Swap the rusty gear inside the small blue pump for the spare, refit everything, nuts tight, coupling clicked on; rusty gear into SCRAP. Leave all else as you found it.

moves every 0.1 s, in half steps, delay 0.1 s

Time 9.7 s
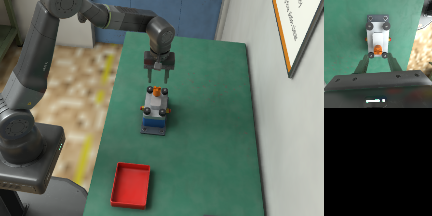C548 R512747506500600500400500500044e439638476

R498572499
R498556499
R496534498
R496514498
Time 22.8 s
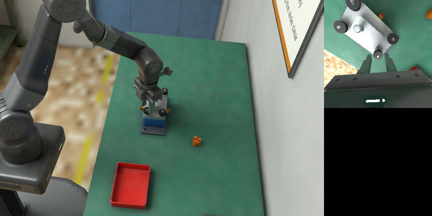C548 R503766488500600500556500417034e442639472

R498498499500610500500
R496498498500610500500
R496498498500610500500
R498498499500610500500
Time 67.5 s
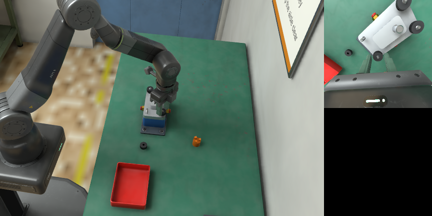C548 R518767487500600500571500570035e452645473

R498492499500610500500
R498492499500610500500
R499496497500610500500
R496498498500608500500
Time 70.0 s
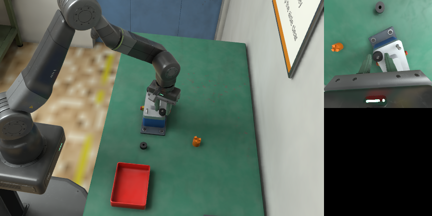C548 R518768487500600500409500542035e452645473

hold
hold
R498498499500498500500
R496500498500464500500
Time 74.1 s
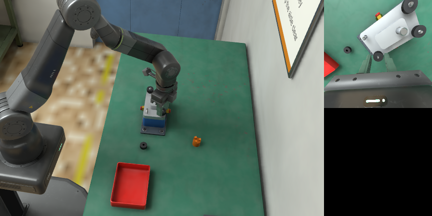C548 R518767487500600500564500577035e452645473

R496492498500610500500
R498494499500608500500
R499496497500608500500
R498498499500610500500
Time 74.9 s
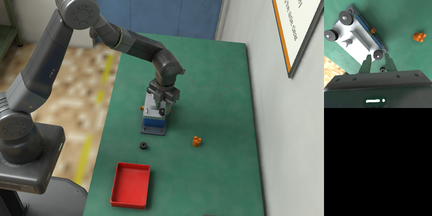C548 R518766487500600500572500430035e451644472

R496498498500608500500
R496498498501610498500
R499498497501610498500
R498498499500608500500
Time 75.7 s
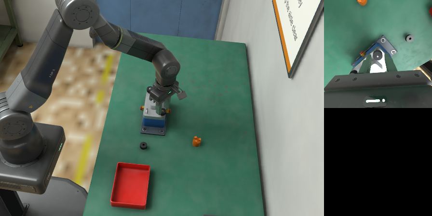C548 R517766486500600500425500434035e451644472

R498504499501608498500
R496504498501610498500
R496504498500606500500
R496504498500572500500
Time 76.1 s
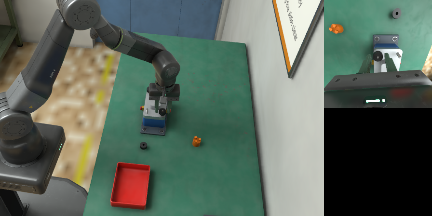C548 R518767487500600500401500510035e452645473

R498500499500530500500
hold
hold
R497498496500498500465
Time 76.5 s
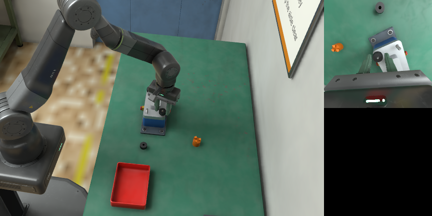C548 R518768487500600500409500542035e452645473

hold
R498498499
hold
R498498499501498498500
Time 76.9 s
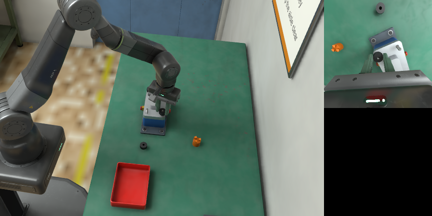C548 R518768486500600500409500541027e452645473

R498500499501464498500
R498500499500420500500
R498500499500396500500
R498500499500390500500
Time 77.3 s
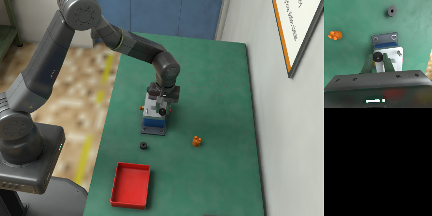C548 R518768486500600500400500503027e452645473

R496500500500390500500
R496500500500392500500
R496500500500392500500
R496500500500390500500
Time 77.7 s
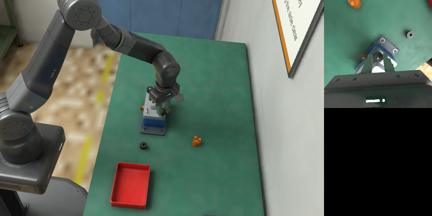C548 R518768486500600500429500429027e452645473

R496500500500390500500
R495500497500390500500
R495498497500390500500
R495496497499392502500
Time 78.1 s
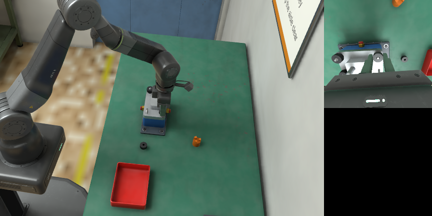C548 R518768487501600500505500400027e452645473

R493496496499390502500
R495494497500394500500
R495496497500428500500
R495496497497470501500
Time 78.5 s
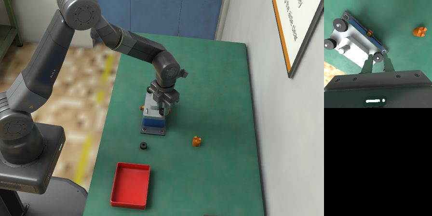C548 R518767487501600501573500432027e452645473

hold
hold
R495476496
R495454496
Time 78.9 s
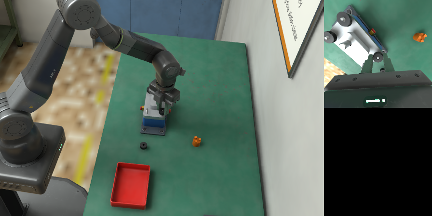C548 R518767487500600500578500437027e452645473

R495444491502508501500
R497454483502518501500
R501478470500548500500
R502506454500580500500
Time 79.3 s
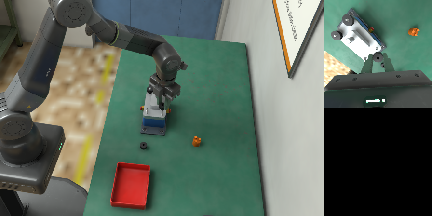C548 R518757484500600501570500429027e447641470

R504532442500600500500
R503548435500608500500
R503560435500610500500
R502564436500608500500
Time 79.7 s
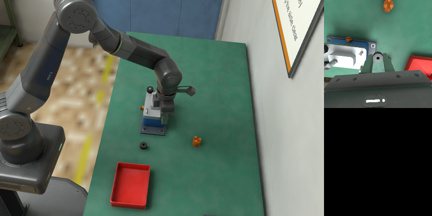C548 R518765472500600500502501400027e451642466

R501564443498600499500
R501560452499586497500
R499560470501552498500
R498558486500518500500
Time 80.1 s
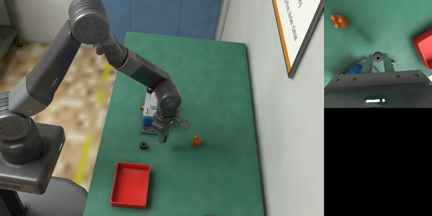C548 R519780460500600500438500421027e460648462

R500544496
R498526499
hold
R498500499
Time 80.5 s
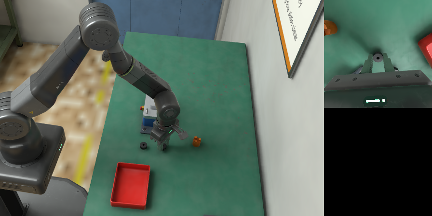C548 R519788459500600500436500424027e466653463

hold
hold
R498500499500500500510
hold
hold
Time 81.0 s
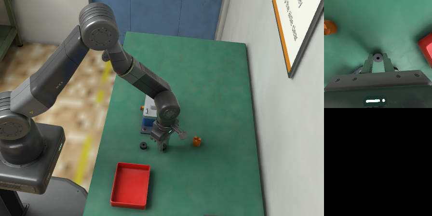C548 R519788459500600500436500423027e466653463

hold
hold
hold
R498488499
R498470499
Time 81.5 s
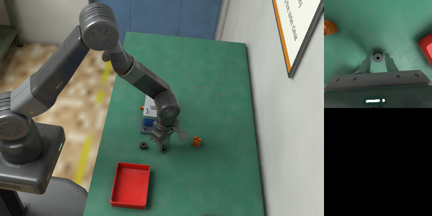C548 R519788459500600500436500423037e466653463

R497448510501508498500
R498432526501524498500
R498426550500542500500
R498428577500562500500
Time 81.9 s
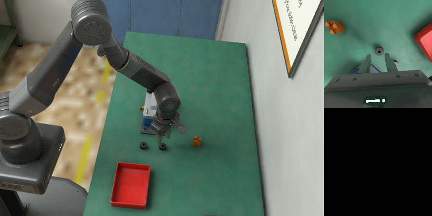C548 R519778462501600500430501429037e460648463

R499434593500576500500
R498440599502582501500
R498446604502586501500
R499454606500590500500
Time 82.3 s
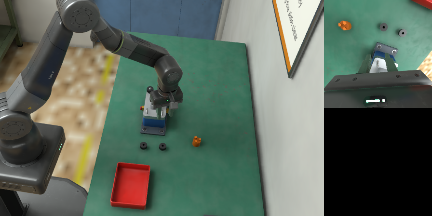C548 R519764481500600500403500475037e451643469

R498468608500590500500
R498486608502590501500
R498504595503580499500
R498520568501560498500
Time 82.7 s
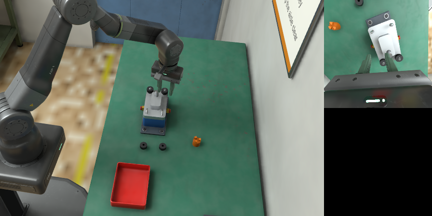C548 R520757505500600500409500541037e448645479

R498534537500536500500
R497542514
R497540501
R497530496
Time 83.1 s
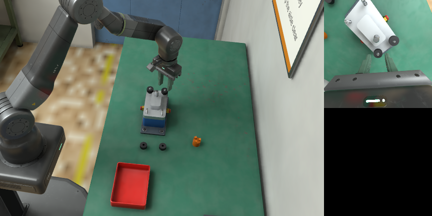C548 R520764516500600500425500566037e451650486

R499516497
hold
hold
hold
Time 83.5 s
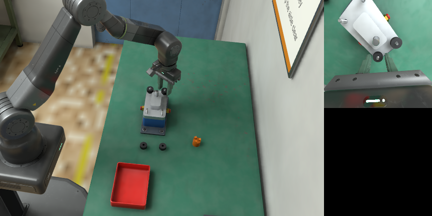C548 R520769515500600500425500566037e453652487

R498498499501500498464
hold
hold
R498498499500494500500
R498498499500454500500
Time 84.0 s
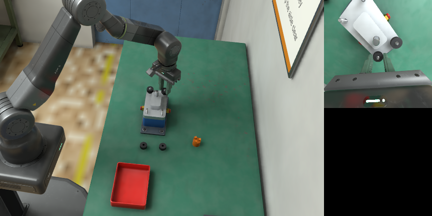C548 R520769515500600500424500565027e453652487

R498498499500412500500
R498498499500394500500
R498498499500390500500
R498498499500390500500
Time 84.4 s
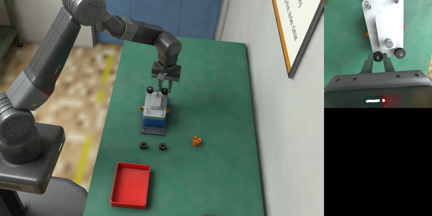C548 R520768515500600500400500507027e453652487

R496498498500390500500
R496498498500390500500
R496498498500390500500
R496498498500388500500
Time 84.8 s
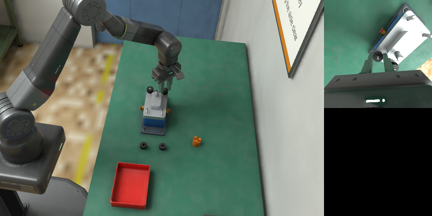C548 R520768516500600500427501432027e453652487

R496498498500388500500
R496498498500388500500
R496498498498390499500
R496498498498390499500
